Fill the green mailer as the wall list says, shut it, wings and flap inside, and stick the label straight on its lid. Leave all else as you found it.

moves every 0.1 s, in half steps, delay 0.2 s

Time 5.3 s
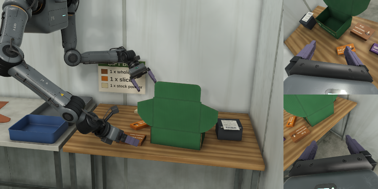C519 R490656563569554548561492421094e383568541 L509640696550563440413537467094e401607727

hold
B500500495
B500500483
B500500466
B500500452
B500500441
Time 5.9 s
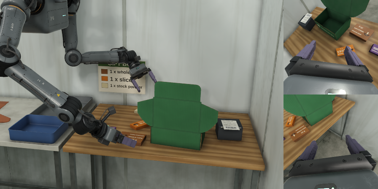C519 R484656557571554545557492418094e376568540 L510640689546563438412537472094e404607726

B500500435
B500500434
B500500438
B500500445
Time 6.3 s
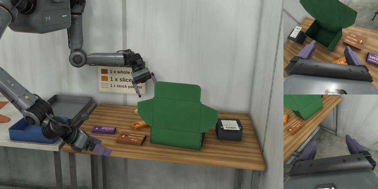C519 R459656539578554530540492409094e350568543 L511640663534563430408537489094e414607720

B500500457
B500500473
B500500489
hold
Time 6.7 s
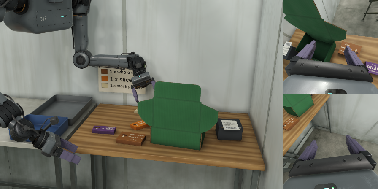C519 R440656529582554519528492404094e333568548 L508641645524563426407537502094e419607714

hold
hold
hold
L501500501504508493460
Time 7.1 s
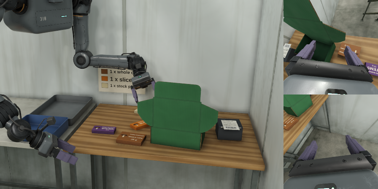C519 R440656529582554519527492404094e332568548 L508640644524563426407537502094e419607714

L504500504506518484460
L507498507510528477460
L509500508514536470500
L509502508516542465500
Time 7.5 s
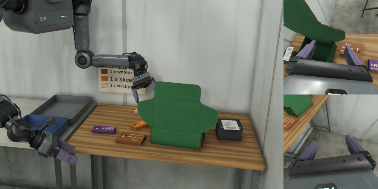C519 R440656529582554519527492404094e332568548 L509640645521564426413547515094e423607718

L510502507516544463460
L512502508514544464470
L510504510514544464500e551488550
L510504510513544463500e552484553
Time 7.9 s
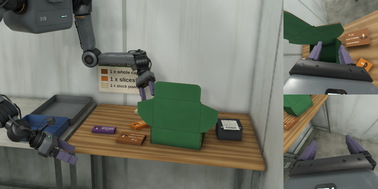C519 R440656529582554519527492404094e332568548 L511641647515568428439564547054e433606725

L509508511513546466500
L509508508511546467500
L512508508510546466500
L510512510509548464500
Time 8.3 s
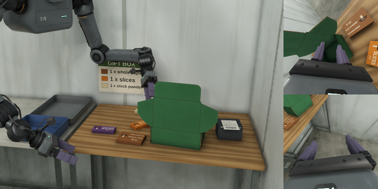C519 R440656529582554519527492404094e332568548 L513642649509571431478569569040e443602734

L510512510509548467500
L509514508509548467500
L510514507507548466500
L510518510506548467500
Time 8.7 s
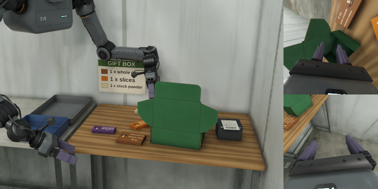C519 R440656529582554519527492404094e332568548 L515645651503574433523564573040e452599737

L510518510504550469500
L510518510504550469500
L510520510504550469500
L510524510502550469500
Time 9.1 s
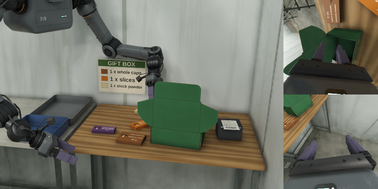C519 R440656529582554519527492404094e332568548 L517649653497577436564551558040e460594739

L510524507502550469500
L509526508502552469500
L509526508500552470500
L510528510499552472500
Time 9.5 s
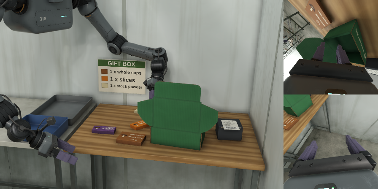C519 R440656529582554519527492404094e332568548 L520655655491579440591531528040e467590739

L510528510499552472500
L509528508498548473500
L509528508496544475500
L507522507498536482500
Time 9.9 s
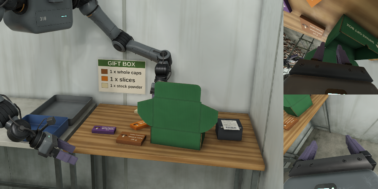C519 R440656529582554519527492404094e332568548 L522661657486581443599511490040e474585736

L504514504498524487500
L501506501498512493500
hold
hold
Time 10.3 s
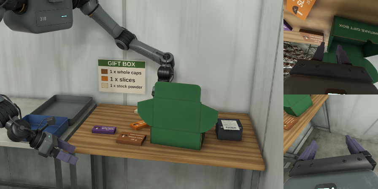C519 R440656529582554519527492404094e332568548 L523664658483582445596500471040e477583733

hold
L498514493503500500500
L495526485
L492530476
L492534476500498500500
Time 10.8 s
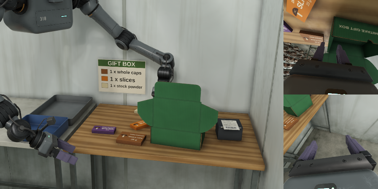C519 R440656529582554519527492404094e332568548 L523667657483582446595500470040e477583731

L493534478
L495530479
L495526482
L494522486500500500469
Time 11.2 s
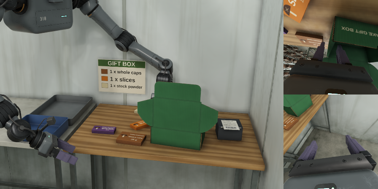C519 R439656529582554519527492404094e332568548 L521674652483582446596500471040e477584724

L498514490
L501506496
hold
hold
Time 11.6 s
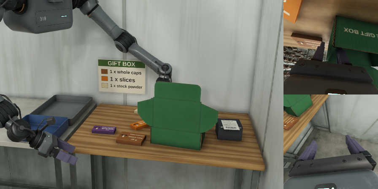C519 R440656529582554519527492404094e332568548 L520678649483582445596500471027e477584719

hold
hold
L499500501500500500495
hold
hold
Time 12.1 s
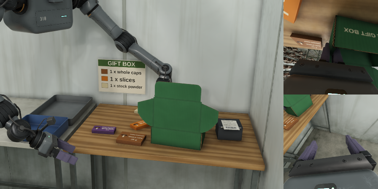C519 R440656529582554519527492404094e332568548 L520678649484582446596500471013e477584720

hold
L505502488500488500500
L512502475499474501500
L513502466499464501500
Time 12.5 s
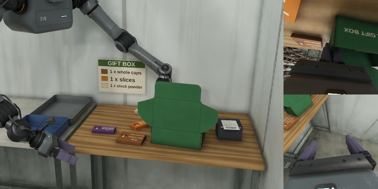C519 R440656529582554519527492404094e332568548 L521678649486582445597500474013e476584720

L515502460499458501500
L515502460500456500500
L514502461500456500500
L511502461499456501500e454532490
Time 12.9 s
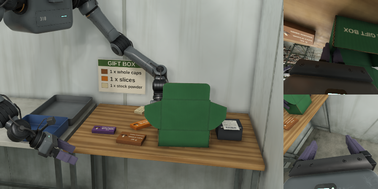C519 R440656529582554519527492404094e332568548 L524678640502582443600500504013e469590722

L513502463499454501500e454530485
L510502463499454499500e458524483
L509502464499456499500e461520477
L506502467500456500500
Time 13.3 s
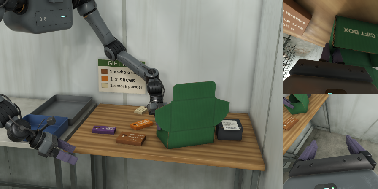C519 R440656529582554519527492404094e332568548 L527678632521582447593500538013e460596719

L506502470500456500500
L503502473500456500500
L503502476500454500500
L501502479500456500500
